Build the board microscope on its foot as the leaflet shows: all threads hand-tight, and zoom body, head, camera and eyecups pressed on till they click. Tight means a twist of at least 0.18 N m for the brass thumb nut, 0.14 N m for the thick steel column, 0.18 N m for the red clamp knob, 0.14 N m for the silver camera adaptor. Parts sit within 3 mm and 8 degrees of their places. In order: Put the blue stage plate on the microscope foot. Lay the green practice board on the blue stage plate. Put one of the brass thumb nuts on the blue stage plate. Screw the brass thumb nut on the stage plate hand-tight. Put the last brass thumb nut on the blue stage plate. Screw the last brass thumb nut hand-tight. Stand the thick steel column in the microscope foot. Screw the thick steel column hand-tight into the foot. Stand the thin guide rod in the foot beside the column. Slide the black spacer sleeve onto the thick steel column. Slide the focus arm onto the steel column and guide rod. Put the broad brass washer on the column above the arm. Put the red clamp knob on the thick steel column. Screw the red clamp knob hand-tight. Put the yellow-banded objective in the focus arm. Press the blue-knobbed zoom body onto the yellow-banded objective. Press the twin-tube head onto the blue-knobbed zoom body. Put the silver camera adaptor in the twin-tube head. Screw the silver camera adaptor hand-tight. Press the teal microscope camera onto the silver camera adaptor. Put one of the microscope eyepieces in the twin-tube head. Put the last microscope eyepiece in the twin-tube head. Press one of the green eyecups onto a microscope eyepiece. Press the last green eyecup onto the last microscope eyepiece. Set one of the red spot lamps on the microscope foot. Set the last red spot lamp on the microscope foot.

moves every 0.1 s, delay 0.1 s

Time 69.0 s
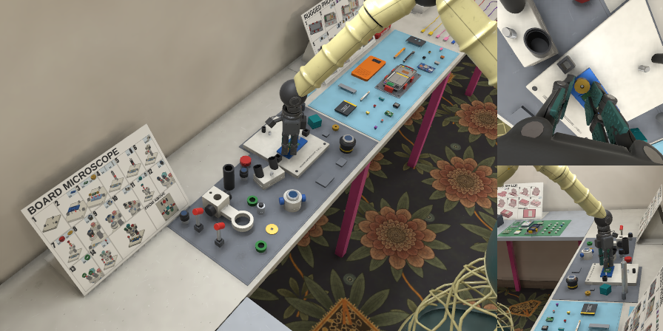C547 R533787544500600501485499599030e618645549

R498501505500446500500
R497500503499447500500
R496499502499446500500
R495499502500446500500e510521521
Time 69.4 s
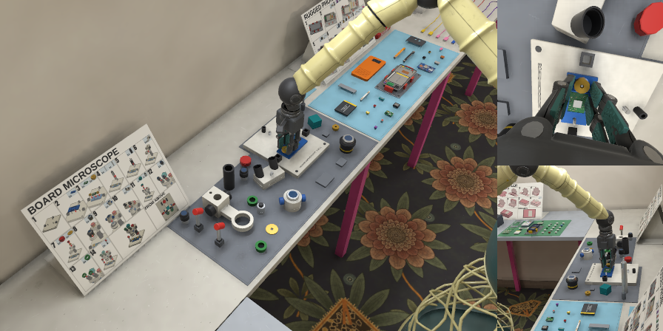C547 R532787546500600500418500557030e624654560

R494500501500446500500e508521519
R495500500500447500500e506520516
R495500499500447501500e505518513
R495500497500446501500e504517511
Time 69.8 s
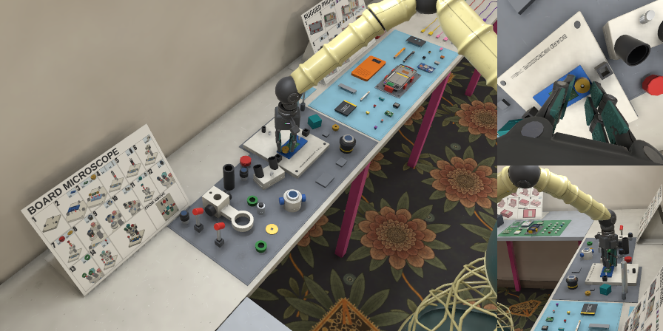C547 R530787547500600501402500480030e627662567

R495499496500450500484e503515509
R497499497500469500500
R499500499500488500500
hold
